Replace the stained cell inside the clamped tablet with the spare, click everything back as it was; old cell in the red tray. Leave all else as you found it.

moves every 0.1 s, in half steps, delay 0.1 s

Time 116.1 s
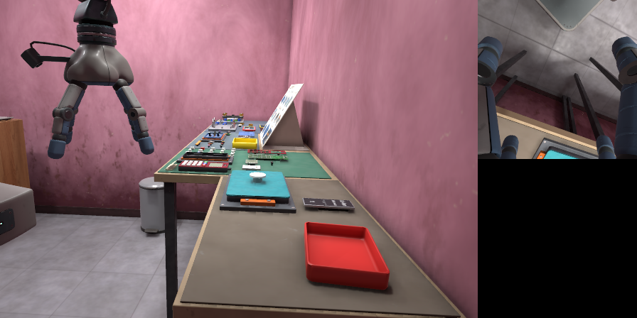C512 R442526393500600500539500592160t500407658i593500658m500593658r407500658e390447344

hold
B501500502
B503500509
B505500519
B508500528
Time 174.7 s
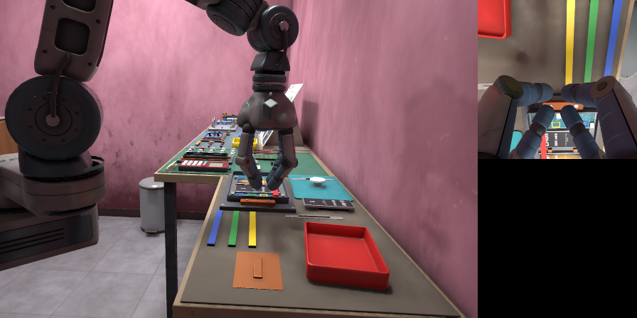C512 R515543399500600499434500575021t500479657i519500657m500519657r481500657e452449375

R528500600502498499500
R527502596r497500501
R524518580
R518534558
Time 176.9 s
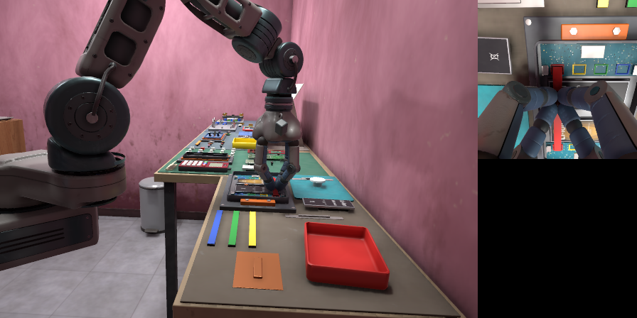C512 R523553426501600500433500574006t500488657i513500657m500513657r488500657e467454393

R497500500t500509495i487500492
R497490500
R497484500
R499480498
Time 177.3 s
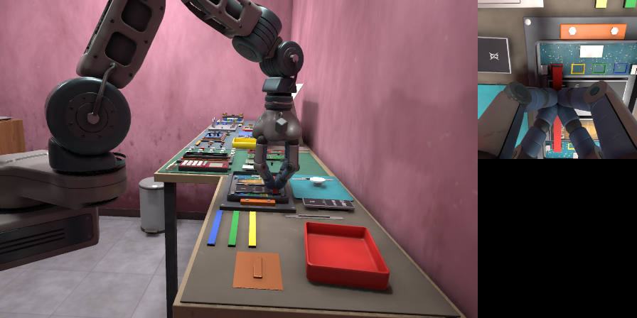C512 R522552426500600500433500574004t500489657i512500656m500512657r489500657e467454393

R500480500
R501480502
R500488500
hold
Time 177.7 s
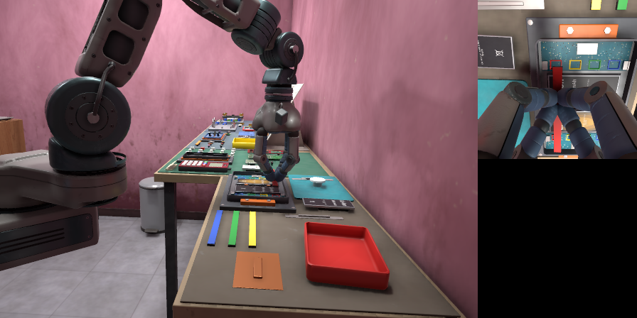C512 R522547426500600500433500574004t500489657i512500656m500512656r489500657e466453392

hold
R500500500
R499498498
R500484487
R497470469
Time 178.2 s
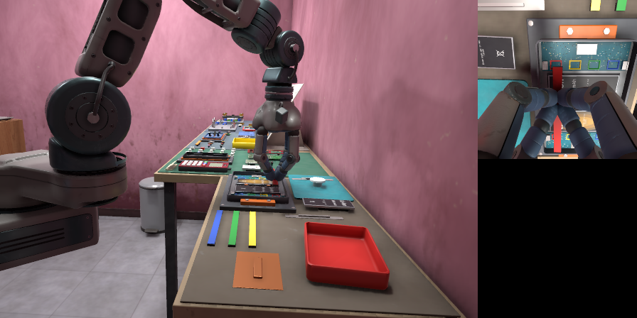C512 R522547426500600500433500574004t500489657i512500656m500512656r489500657e465453392

R492476438
R488490410
R487498393
R486500388
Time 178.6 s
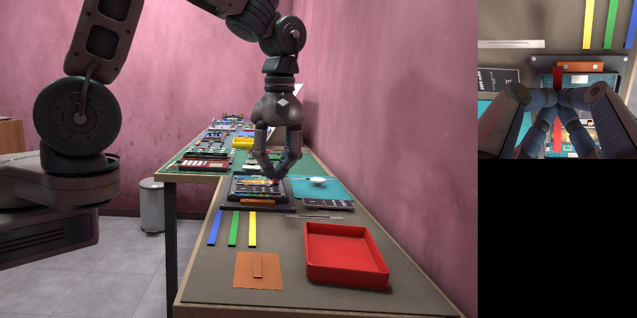C512 R520543411500600500433500574004t500489657i512500656m500512656r489500657e460451385

R485500391
R487502393
R486504395
R487510405
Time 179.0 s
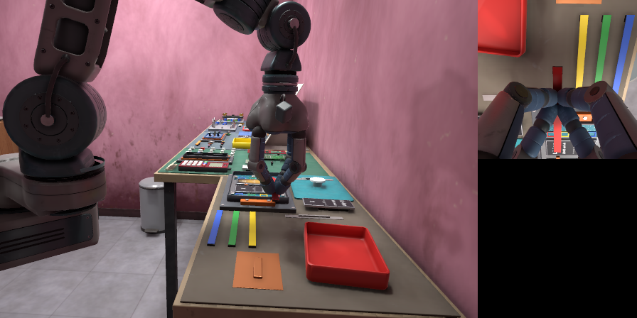C512 R518543387500600500433500574004t500489657i512500656m500512656r489500657e453449374

R492532438
R496554471
R498558491e523510493
R499548498
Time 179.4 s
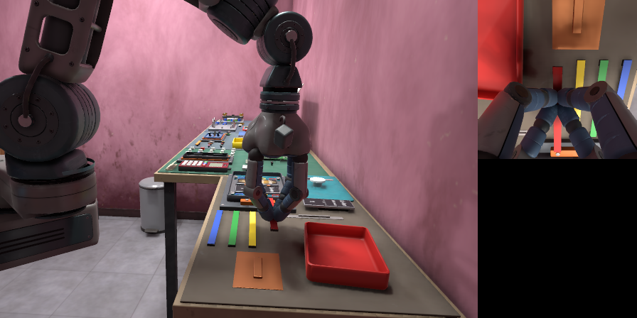C512 R516551376500600500433500574004t500489657i512500656m500512656r489500657e453450369

R500530500
R501514502
R500504500
Ri487500493m500487493
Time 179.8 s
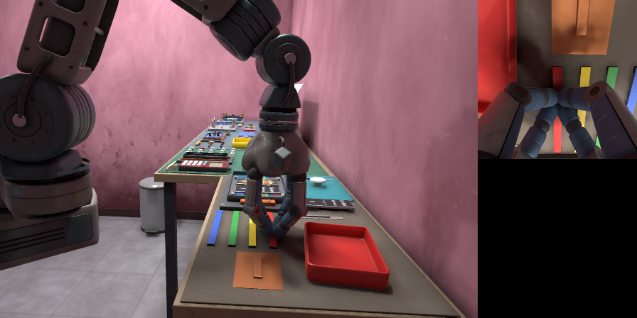C512 R516557376500600500433500574004t500489657i512500656m500512656r489500657e457451368

Rt500504497i492500495m500492495r508500495
Rt500496499i502500499m500502499r497500498
Rt500490501i509500501m500509501r490500501
Rt500489501i511500501m500511501r489500501
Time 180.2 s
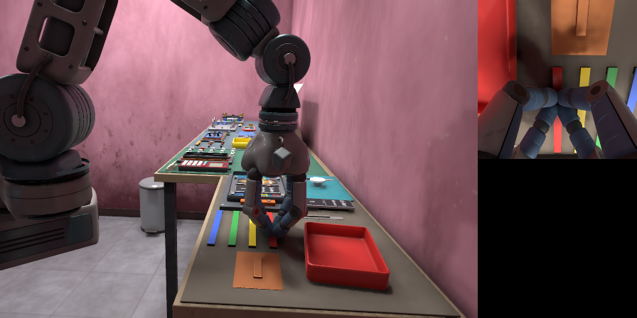C512 R516557376500600500433500574007t500487656i513500656m500513656r488500656e457451368

Rt500493501i508500501m500508501
Ri504500501m500504501
Rr499500500
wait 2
R500478500
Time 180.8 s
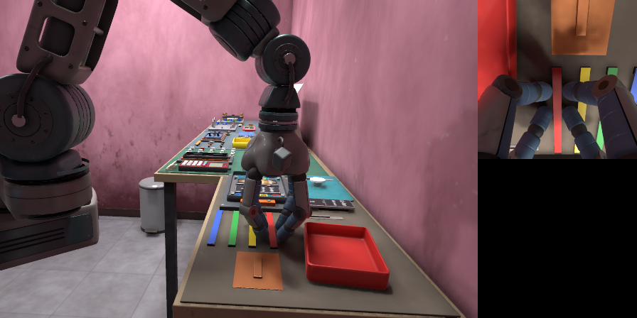C512 R516557376500600500433500574025t500478657i522500658m500522658r478500657e457451368

R500454503
R499436514
R496436530
R494458558
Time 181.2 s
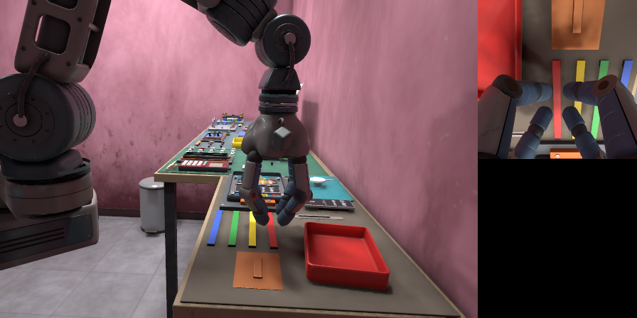C512 R516548377500600500433500574026t500478657i523500658m500523658r478500657e452450368

R492484583t500494500i506500500m500506500r494500500
R493498602t500482500i518500500m500518500r482500500
R491500606t500482500i518500500m500518500r482500500
R489500607
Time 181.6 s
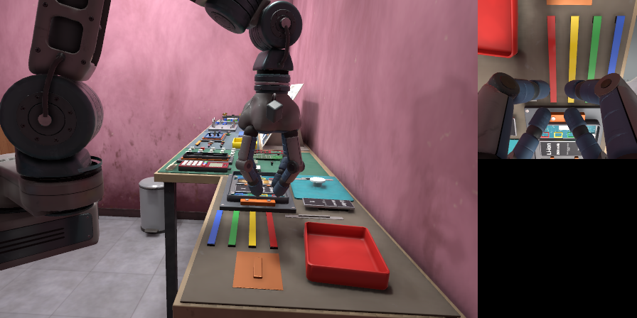C512 R514543393500600500433500574039t500471657i529500658m500529658r472500657e451449374

R491500608r494500500
R491500608
R491500606
R491500606
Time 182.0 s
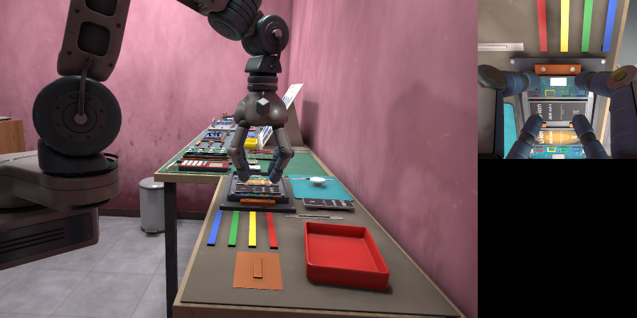C512 R512543416500600500433500574063t500459657i541500658m500541658r459500657e455449383

R491504603
R494518585
R495534562
R498542531e521514521
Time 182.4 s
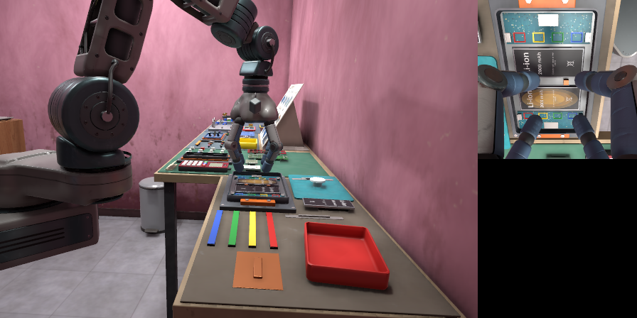C512 R510544435500600500433500574064t500459657i541500658m500541658r459500657e459450395

R498542510
R500528497
R500514500
R500506500
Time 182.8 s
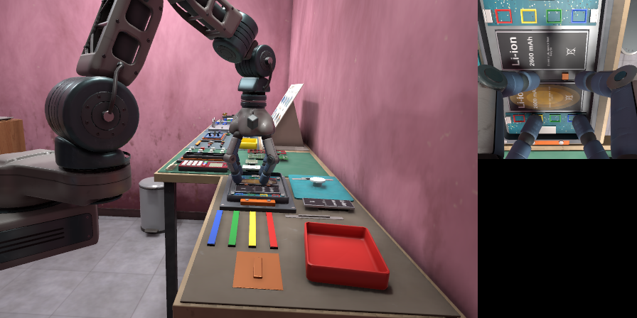C512 R510552441500600500433500574064t500459657i541500658m500541658r459500657e463453399

hold
Rm500502500
Rt500505500i494500500m500496500r505500500
hold
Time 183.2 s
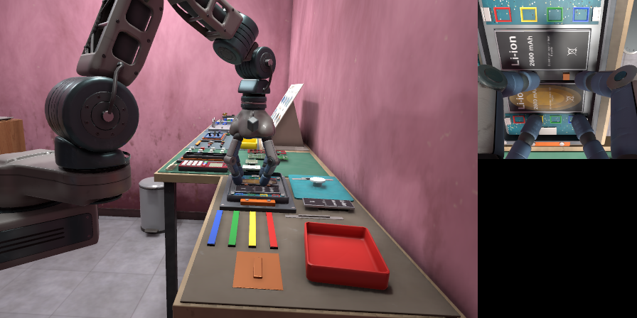C512 R510553441500600500433500574062t500459657i541500658m500540657r459500657e463453399

Ri494500500m500496500
Rt500505500i494500500m500495500r505500500
Rt500499500i497500499r505500500
Rt500499500i499500499m500496500r505500500
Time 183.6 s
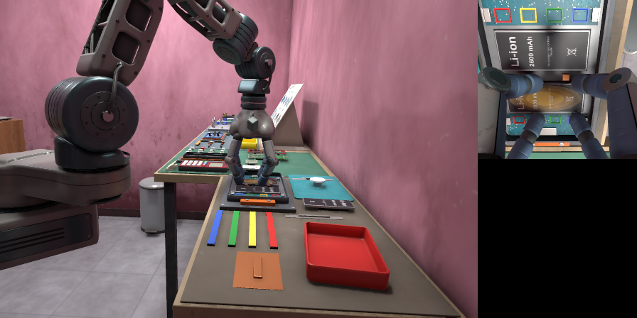C512 R510553441500600500433500574052t500464658i536500658m500535657r464500657e463453399

Rt500501500i498500499m500499500r501500500
Rt500505499i492500498m500496498r504500498
Rt500506499i490500498m500494498r506500498
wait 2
R500496500
R500490500
R500484500
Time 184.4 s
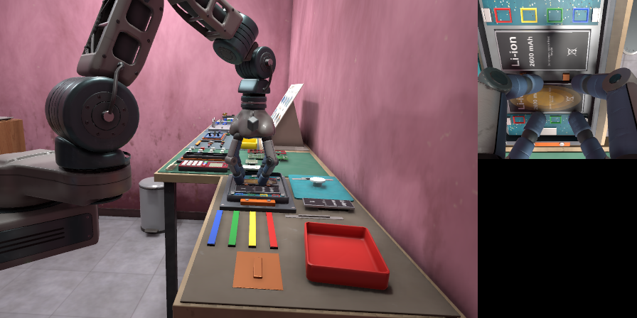C512 R510553441500600500433500574051t500464658i536500658m500534657r466500657e463453399

R500480500
R501480502
R500480500
R500488500
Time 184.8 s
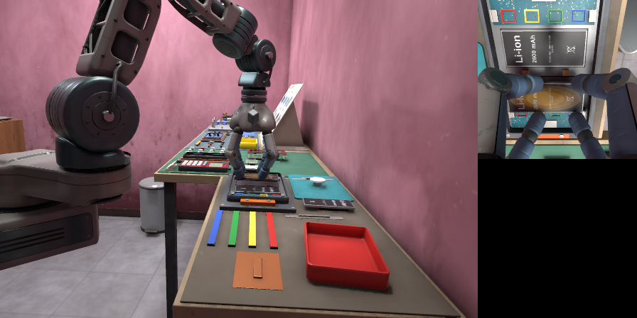C512 R510549441500600500433500574051t500464658i536500658m500534657r466500657e462452398

R500496500
hold
hold
R504482489500508500500
R507466478500518500500
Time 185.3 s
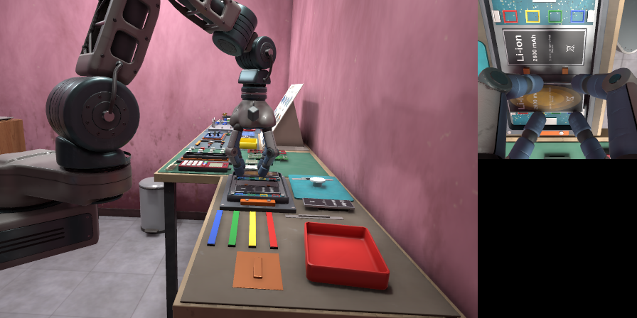C512 R510548441500600500433500574051t500464658i536500658m500534657r466500657e461452398

R516472460500526500500
R521490445500530500500
R523498438500534500500
R522500436500538500500
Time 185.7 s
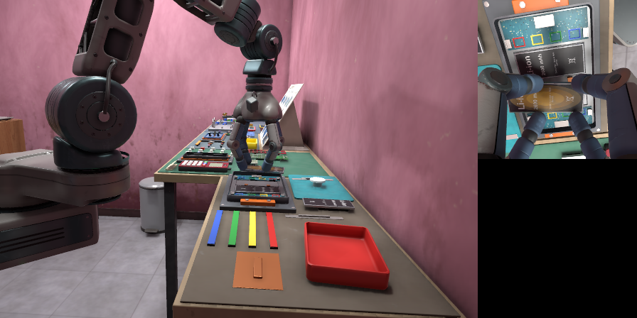C512 R513543434500600500447500585051t500464658i536500658m500534657r466500657e460450393

R523500438500538500500
R524500439500538500500
R524498439500538500500
R523500438498538501500
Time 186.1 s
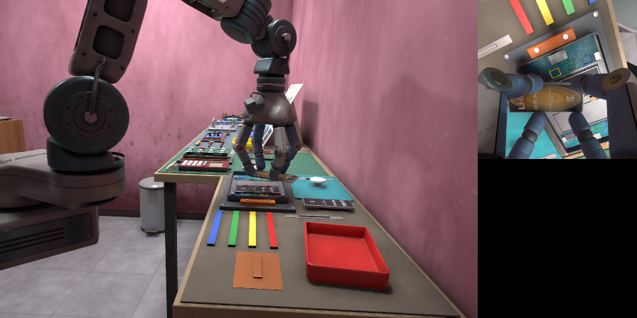C512 R518543420500600500473500596051t500464658i536500658m500534657r466500657e460450387

R523500438497538500500
R523500438499538498500
R522498439500538500500
R523500438500538500500
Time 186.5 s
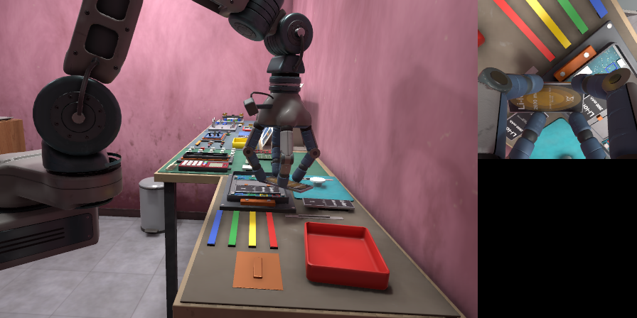C512 R523543407500600500501500600051t500464658i536500658m500534657r466500657e461450383

R523500438500538500500
R523500438499538498500
R522500439499538498500
R523500441500538500500
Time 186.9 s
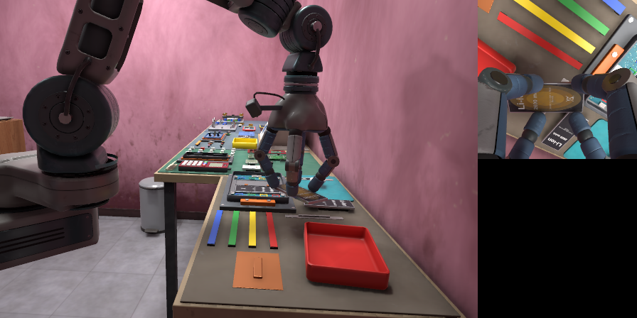C512 R528543393500600500529500596051t500464658i536500658m500534657r466500657e463451379

R523500438500538500500
R523500438500538500500e516510476
R524498439499538498500e516512476
R523498438499536498500
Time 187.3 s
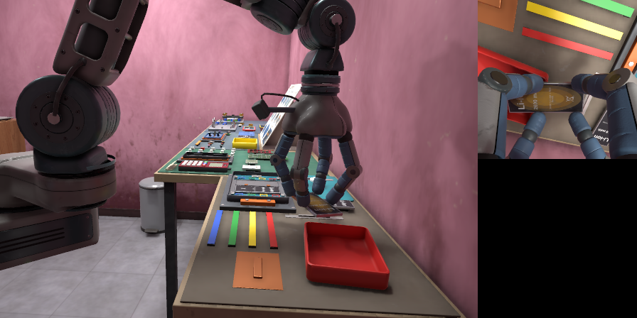C512 R532543382500600500552500585051t500464658i536500658m500534657r466500657e466452375

R523500441500536500500
R520500443500536500500
R518500453499528498500
R512500468499520498500
